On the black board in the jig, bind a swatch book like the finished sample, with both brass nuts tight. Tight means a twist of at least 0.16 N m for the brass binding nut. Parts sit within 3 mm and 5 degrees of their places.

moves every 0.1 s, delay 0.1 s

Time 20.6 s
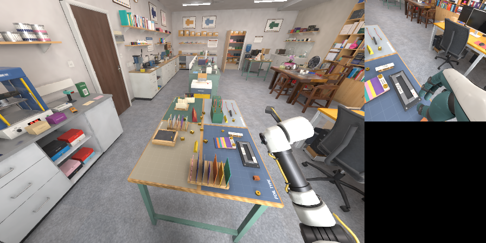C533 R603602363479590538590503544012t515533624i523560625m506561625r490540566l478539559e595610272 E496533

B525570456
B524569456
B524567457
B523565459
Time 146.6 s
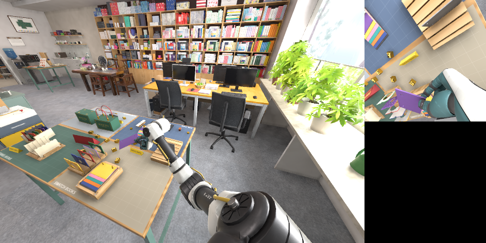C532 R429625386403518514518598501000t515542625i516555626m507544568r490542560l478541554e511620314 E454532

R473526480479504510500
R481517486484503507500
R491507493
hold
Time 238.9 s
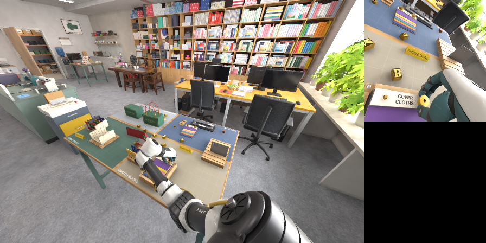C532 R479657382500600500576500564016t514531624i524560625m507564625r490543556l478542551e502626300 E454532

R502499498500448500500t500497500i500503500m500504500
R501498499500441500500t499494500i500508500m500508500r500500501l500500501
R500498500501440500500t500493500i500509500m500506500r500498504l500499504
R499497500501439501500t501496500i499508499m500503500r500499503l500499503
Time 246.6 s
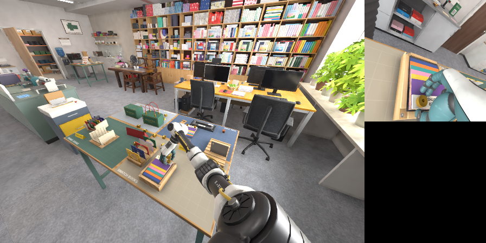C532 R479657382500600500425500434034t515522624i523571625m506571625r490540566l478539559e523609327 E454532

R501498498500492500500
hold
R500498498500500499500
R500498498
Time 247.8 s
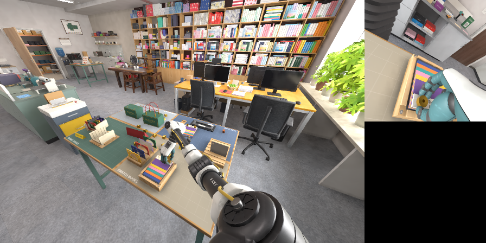C532 R479657382500600500430500429019t515528624i524561626m506563625r490540566l478539559e520608328 E454532

Rt501500500i500498499m500499500
Rt501504499i500496499m500497499l500500499
Rt501508498i499494498m500495498r500500497l500500497
Rt501511497i499493498m500494497l501500497
Rr500500497
R500498499500509500500t501511497m500494498r500500497l501501498
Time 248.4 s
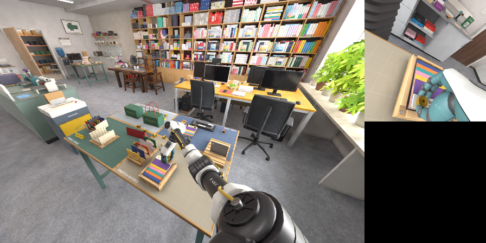C532 R479657382500600500430500429016t515530624i524560625m506562625r490540563l479539557e520608328 E454532

R500498499500522500500l501501498
R501498499501536500500r500500497l500500498
R501498498501547500500i498493498r500500497l500500498
R501498498501552501500
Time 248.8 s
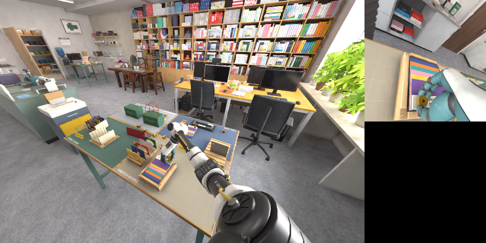C532 R479657382501600500413501450016t515530624i525560626m507562625r490540560l479540554e530612325 E454532

R500498498500552501500r500501498l500501498
R500498499500551501500
R499498499500550500500
R499498499501551500500m499494498r500501499l500501499
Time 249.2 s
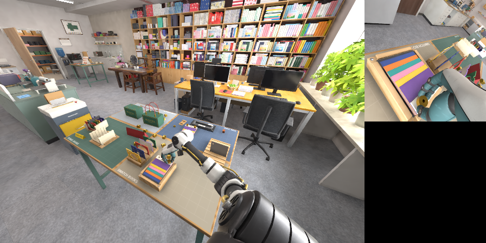C532 R479657382500600500404500528016t514530624i524560626m507562625r490541558l478541552e548620312 E454532

R499498499501552500500
R500498499501554500500
R500498499500556500500r499501499
R500498499500558500500
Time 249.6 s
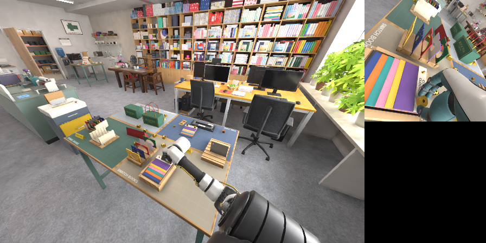C532 R479657382500600500439500579015t514530624i524560626m506561625r490541557l478542551e543628303 E454532

R500498499500558499500
R500498498500559499500
R500498498500558499500
R499498498500557499500
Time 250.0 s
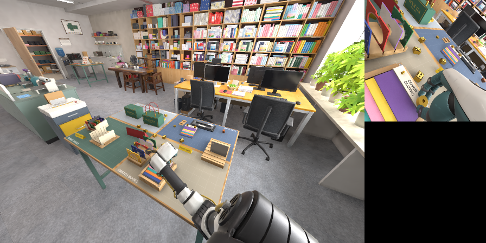C532 R479657383499600500525500597015t515530624i524560626m506561625r490542556l478542551e515632295 E454532

R499498498499551499500
R500498498500541499500
R500498499500526499500
hold
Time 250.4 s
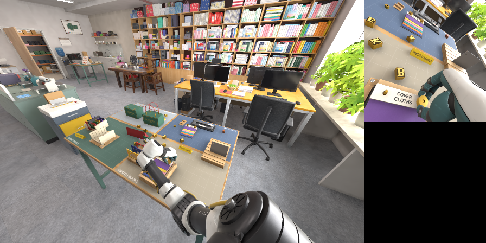C532 R479657382500600500575500566015t514530624i524560626m506561625r490542556l478542551e503627300 E454532

hold
R500497498
hold
R500498498500496500500t502506499i499496499m500497499
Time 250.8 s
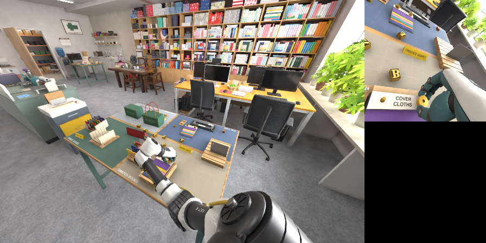C532 R479657382501600500581499558015t514530624i524559626m506561625r490542556l478542551e501626301 E454532

R500498499500487500500t500501500i500499500m500499500
R500498499500474500500t500498500i500502500m500502500
R500498499500458501500t499497500i500504500m500504500
R501498498500447500500t499493500i500511500m500509500r500499501l500499501
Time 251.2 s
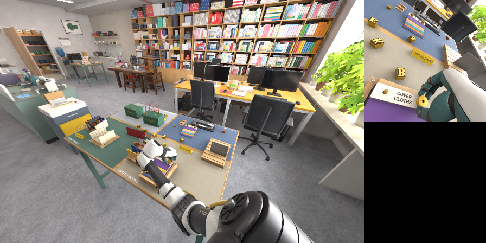C532 R479657383500600500564500577019t515528624i524561626m506563626r490542556l478542551e505628299 E454532

R501498498500442500500t500492500i500510500r501497503l500500503
R500498499500441500500t500496500i500506499r500499506l500499504
R499498499500441501500t501500500r500500505l501497504
R499498499500441501500m501500500r500500503l501498504
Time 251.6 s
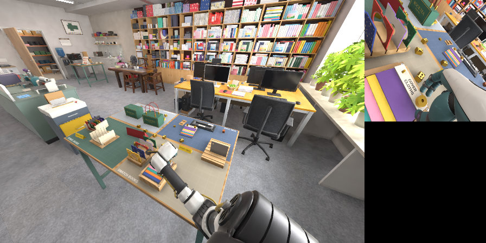C532 R479657383501600500490500599035t514521624i524571625m506571626r490540561l478541555e524633296 E454532

R499498498500442501500r500500502l501499503
R499498498500444501500r500500502
R500498499500446501500r500500502l500500502
R500499499499448500500r500500502
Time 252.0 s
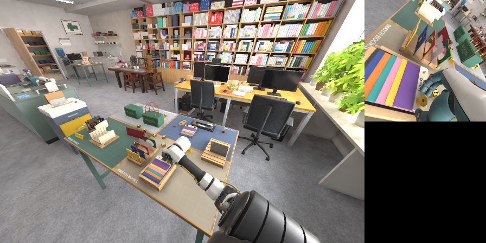C532 R478657382501600501422500562034t515523624i524571625m507571626r490540564l479539558e545626305 E454532

R500498499499449500500r500500502
R499498500499449501500
R499498500499447501500
R499498500499445500500
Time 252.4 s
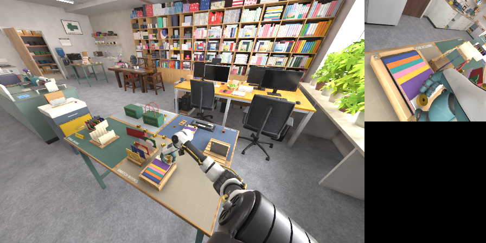C532 R479657383501600500401501486033t515523624i524571625m507570625r490540566l478539559e541615320 E454532

R499497498500448500500
R499497498500456500500
R500498498500470500500
R500498498500485500500
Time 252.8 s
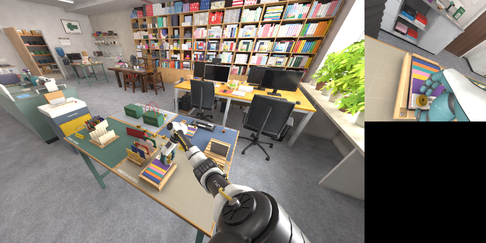C532 R479657382500600500425500434033t515523624i524571625m507570626r490540566l478539559e526610326 E454532

hold
hold
hold
Rt500505500i500496500m500494500
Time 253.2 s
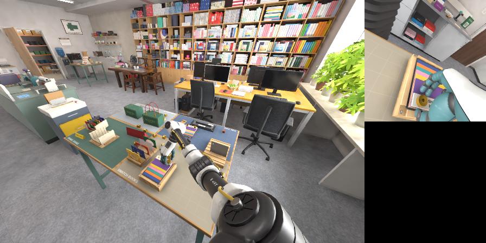C532 R479657382500600500430500429033t515523624i524571625m507571626r490540566l478539559e521608328 E454532

hold
Rt500505500i500496500m500494499
Rt500504500i500496500m500494500
Rt500504500i500496500m500495500
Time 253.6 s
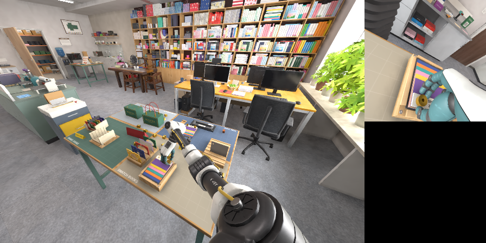C532 R479657382500600500430500429023t515528624i524567625m507564625r490540566l478539559e521608328 E454532

Rt500504500i500496500m499500500
Rt500499500i500496500m500501499
Ri499496500
Rt500504499i499499500m500496499
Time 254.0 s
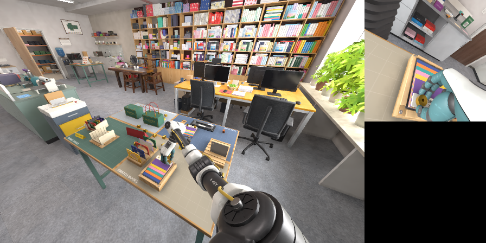C532 R479657382500600500430500429019t515529624i524562626m507563625r490540566l478539559e521608328 E454532

Rt500510498i499498499m500494499r500500497l501500498
R500498498500502500500t500507499i499499499m500496499
R500498498500513500500i500498499m500496499r500500497l501500497
R500498498500527500500t501507498i500497499r500500497
R501498499500541500500t501508498r500500497l500500498
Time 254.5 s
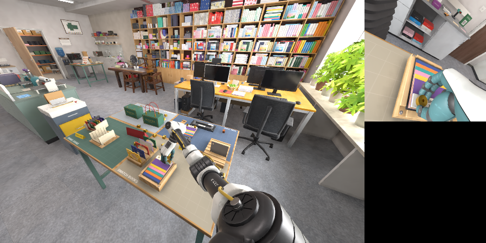C532 R479657382500600500422500438017t514530625i524562625m507562625r490540563l479539557e527611326 E454532

R501498498500549500500t502510497i499496499m499495498r500500497l500500498
R500498498500552501500t502510497m499494497r500500497l500501498
R500498498501552501500t502511497i499495498l501501498
R499498498501551501500t502510497r500501498l500501498
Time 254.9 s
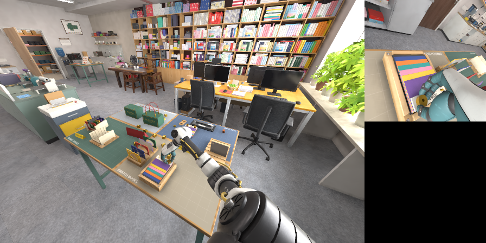C532 R479657382501600500400501491016t514531624i524563625m506561625r490540560l479539554e542616319 E454532

R499498499501550500500r500501498l500501498
R498498499500551500500
R499497499501553500500
R499497499501555500500r499501499l500501499
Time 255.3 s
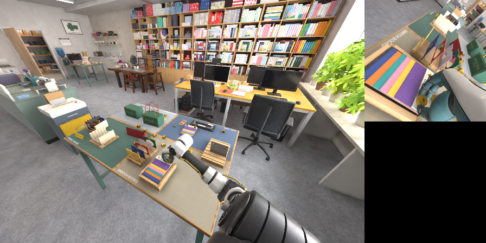C532 R479657382500600499418501558016t514531624i524562625m506561625r490541557l479541552e548623308 E454532

R499498500501557500500
R499498500501557499500
R499498499500558499500r500502499
R499498499500558499500
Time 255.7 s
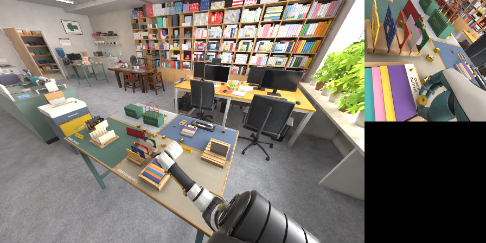C532 R479657383499600500482500598015t515532624i524563625m506561625r490541556l478542551e530632297 E454532

R499497500500558499500
R499497499500556499500
R499497499500548498500
R500497499500536498500
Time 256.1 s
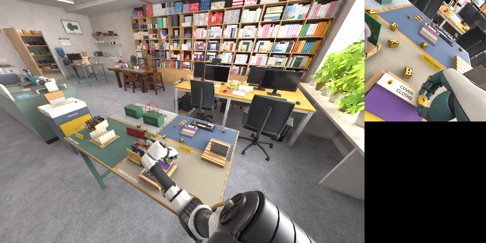C532 R479657383499600500565501576015t515531624i524562625m506561625r490543556l478542551e505628299 E454532

R500497499500519499500
hold
R500497498500501500500
hold
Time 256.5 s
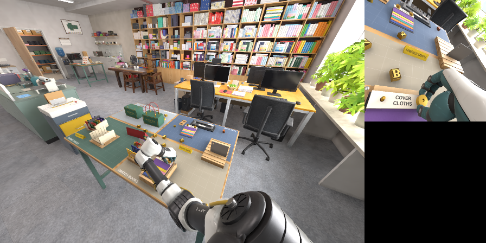C532 R479657382500600500581500558016t515531624i524562624m506561625r490543556l478542551e502626301 E454532

R500497499
Ri498496499
R500497499500493500500t501504499i499498500m500498499
R500497499500482500500t500499500i500501500m500501500
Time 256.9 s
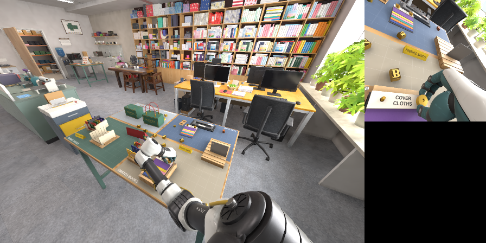C532 R479657383500600500580500560016t515531624i524563625m505561625r490543556l478542551e502626301 E454532

R501498498500467500500t500497500i501502500m500503500
R501498498500453500500t499496500i501504500m500505500
R500499498500444500500t500493500i500506500m500508500r500499502l500499501
R500499499501441500500r500498506l500500503
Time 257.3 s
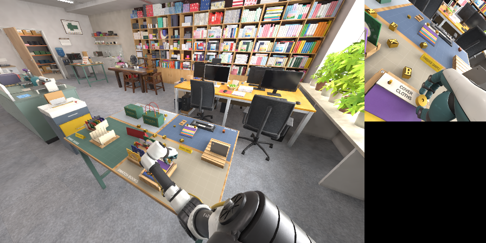C532 R479657383500600499542500591024t515527624i525566625m505565625r490543556l478542551e510630297 E454532

R500499499501441500500t500497500i499503500m501504500r500499505l500499504
R500498499500441500500r500499503l501498506
R499498498500442500500r500498504
R499498498499443501500
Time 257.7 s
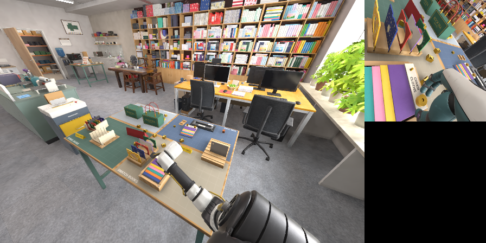C532 R479657383501600500462500592033t515523624i524570625m506571625r490541561l478540557e532632298 E454532

R499499498499445501500r500500502l500500502
R500498499499447501500r500500502
R500498500499448501500
R500498500499449501500r500500501
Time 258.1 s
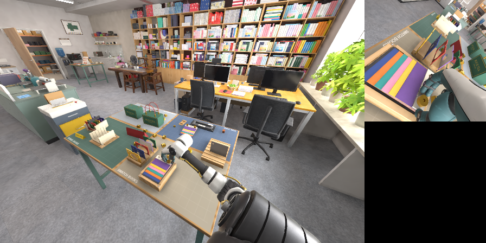C532 R478657382501600501405501532033t515523624i523570625m506571625r490540565l478539559e548619313 E454532

R500498500499448500500
R500498500500447500500
R499498499500446500500
R498498498499451500500
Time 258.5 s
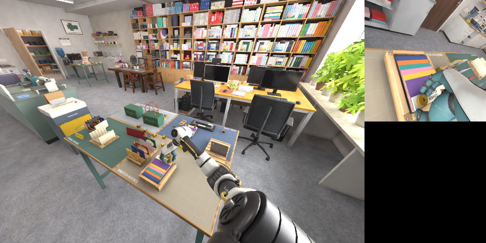C532 R479657383501600501405501469033t515523624i523570625m506571625r490540566l478539559e539615321 E454532

R499497498499460500500
R500497498500475500500i500501500
hold
hold
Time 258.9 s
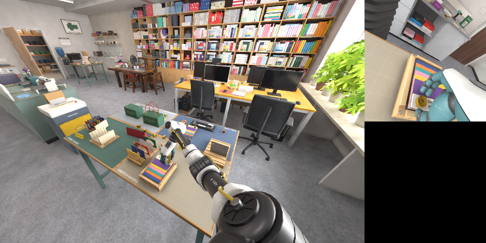C532 R479657382500600500430500429033t515523624i524571625m506571625r490540566l478539559e521608328 E454532

hold
R500499498
Rt500505500i500497500m500496500
hold
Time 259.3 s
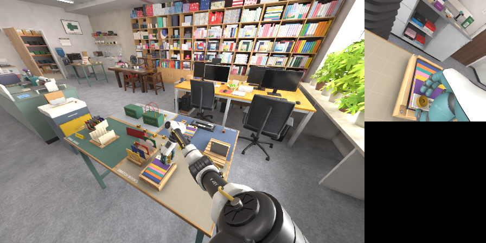C532 R479657382500600500430500429031t515524624i524570625m506570625r490540566l478539559e521608328 E454532

Ri500497500m500496500
Rt500504500i500497500m500496500
Rt500504500i500497500m500496500
Rt500504500i500497500m500496500
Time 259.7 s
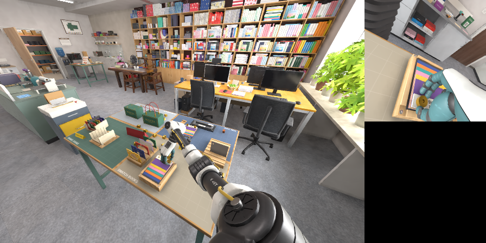C532 R479657382500600500430500429022t515529624i524567625m506565625r490540566l478539559e521608328 E454532

Rt500499500i500497500m500496500
Ri500497500m500501500
Ri500497501
Ri500497501
Ri500495500
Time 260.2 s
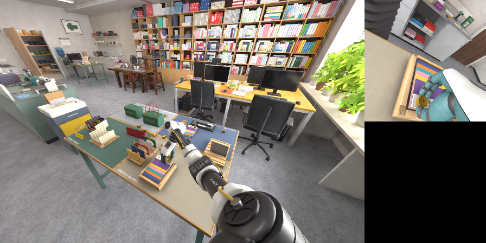C532 R479657382500600500430500429021t515528624i524563625m506564625r490540566l478539559e521608328 E454532

Ri500493499
Rt500504500i500497499m500499500
Rt501506499i499497499m500498500r500501498l501500498
R500498499500506500500r500500497
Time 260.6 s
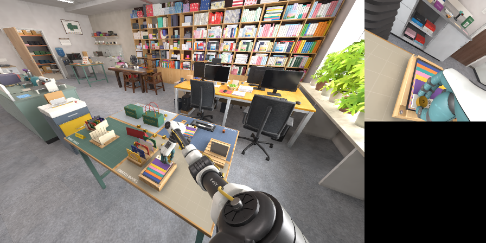C532 R479657382500600500430500429018t515529625i524560626m506564625r490540565l479539559e521608328 E454532

R500498499500519500500t500506498i499495498m500497499r500500497l501500497
R500498499500533500500t500505499r500500497
R501498499500545500500t501506499m500497499l500500498
R501498499501551500500t501508498i499494498m500496498r500501497l500500498
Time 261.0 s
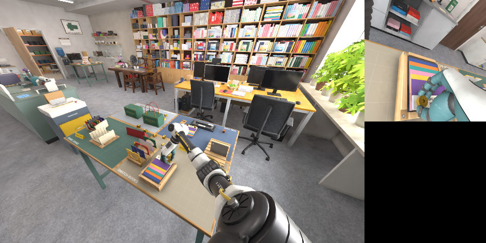C532 R479657382501600500407501463017t514530624i524560625m507563625r490540561l479539556e534613323 E454532

R500498498501552501500t502509498i499493498l500500498
R500498498501551501500t502509498m499494498r500501497l500501498
R500498499500550501500t502511497i498492498l500501498
R499498499500550501500r500501498l500501498
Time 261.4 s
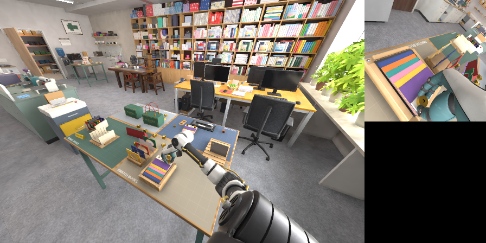C532 R479657382501600500403501525016t514531624i525559626m506563625r490541559l479540554e547618315 E454532

R499498499501552500500t503508498i498494498m500497499l500501498
R499498499501554500500r499501499
R499498499500556500500t503509498i498493498m500496499r499501499l500501499
R500498499500557500500t503510497
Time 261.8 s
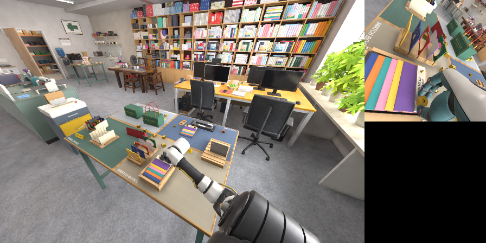C532 R479657382500600500444500583016t514531624i524560626m506562625r490542557l478541551e544627303 E454532

R500498499500557499500t503511497i498492497m500495498r500501499
R500498499500558499500
R500498499500558499500
R500498499500558499500
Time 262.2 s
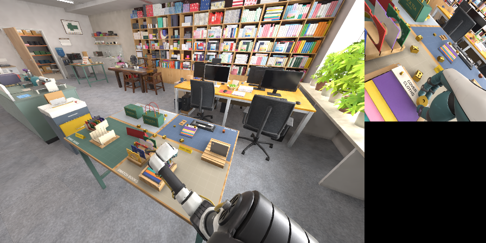C532 R479657383499600500531500595015t514531624i524560626m506562625r490543556l478542551e516632295 E454532

R500497499500552499500
R500497498500544499500t503507498i498494498m500497499
R500497498500529499500
R501497498500513500500
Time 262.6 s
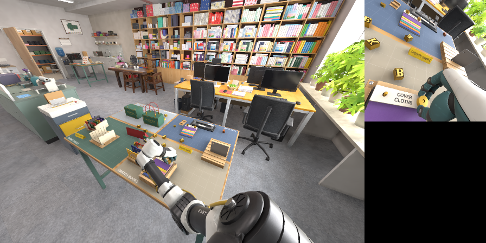C532 R479657382500600500578500563016t513531624i524559626m506563625r490543556l478542551e504627299 E454532

R501498498500504500500t504509498m500496498
Rt504510498i499493498m500495498
Rt504511497
hold
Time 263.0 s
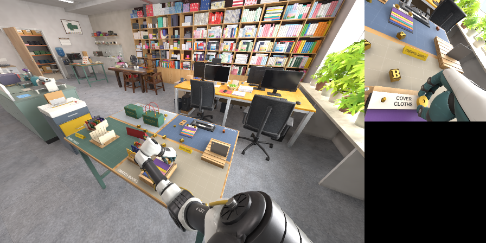C532 R479657382500600500582500557015t514531624i525559626m506562625r490543556l478542551e501625301 E454532

R500498498500497500500t502508498i498495498m500497499
R500498498500489500500t500502500i499499500m500499500
R501498498500478500500t500498500i500501500m500501500
R501498499500464500500t500496500i500503500m500503500
R501498499500453500500t500495500i500506500m500506500
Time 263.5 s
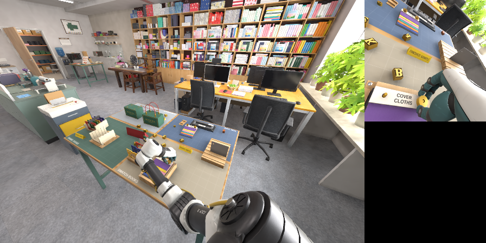C532 R479657382500600500573500569017t515529624i524560626m506563625r490543556l478542551e504628299 E454532

R500498499500447500500t500492500i500511499m500508500r500499502l500500503
R500498499500446500500t500495500i500508500m500505500r500498506l501498505
R499498499500445501500t501498500r500499504l501497504
R499498499500446501500i499501500r500497504l501498504
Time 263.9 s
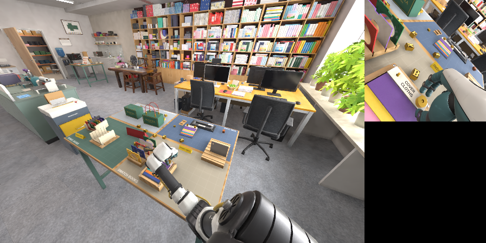C532 R479657383501600500512500599034t514522624i524570625m506571625r490542559l478541554e520633296 E454532

R499498498500446501500r500498503l500499504
R499498498500446501500r500499503l500500503
R499498498500446501500
R499497499500448501500r500500502
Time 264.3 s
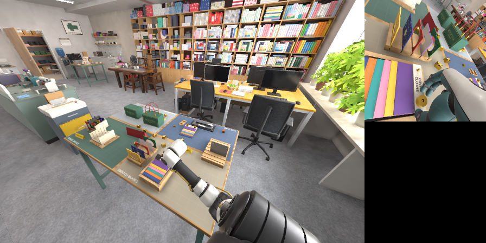C532 R479657382501600500441501581034t515522624i523571625m506571625r490539564l478539559e542628303 E454532

R499498499500455501500r500501502
R499497500500465501500
R499497499499480501500
hold
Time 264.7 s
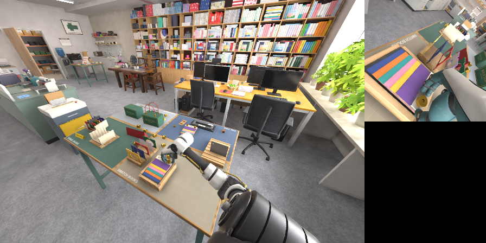C532 R478657382500600501404500527034t515522624i523571625m506571625r490540566l478539559e548618314 E454532

hold
Rt500501500i500499500m500499500
Rt500505500i500495500m500495500
hold
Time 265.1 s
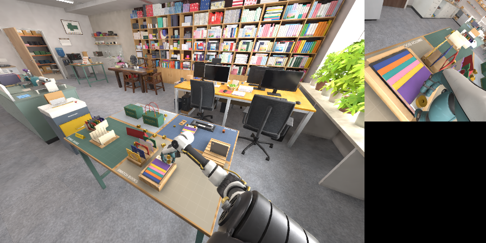C532 R479657382500600500403500525033t515523624i523570625m506570625r490540566l478539559e549618314 E454532

Rt500505500i500495500m500495500
Rt500504500i500495500m500495500
Rt500504500i500495500m500495500
Rt500504500i500495500m500495500
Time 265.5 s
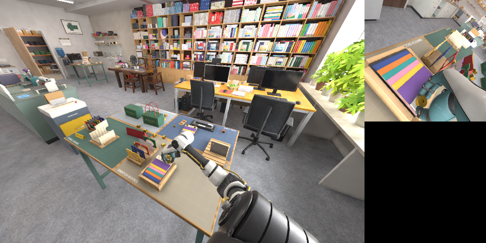C532 R479657382500600500403500525020t515528625i523564626m506563625r490540566l478539559e549618314 E454532

Rt500499500i500499500m500495500
Rt500503499i500498499m500499499
R500499499t500509497i499496498m500498498r500500498l501500499
Rt501512497i499495498m500497498r500500497l501500497
R500498499500508500500m500496498r500500497
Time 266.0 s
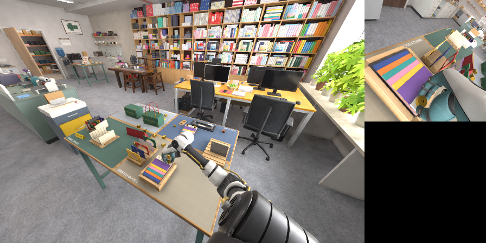C532 R479657382500600500403500525017t515530624i524562625m506561625r490540564l479539558e549618314 E454532

R499498499500520500500i499495499r500500497l501500497
R499499499501534499500r500500497
R499499499501545500500m500495498r500500497l500500498
R499499498500552500500t504511497i499494498r500500497l500500498
